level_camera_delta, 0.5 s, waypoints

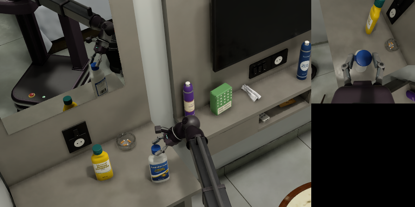R -143 1444 1229, -77 64 -2, -19 -20 96, 43. Camera 1661, -7 69 72, 100 10 0

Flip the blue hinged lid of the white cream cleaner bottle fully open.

R500496502473500499487
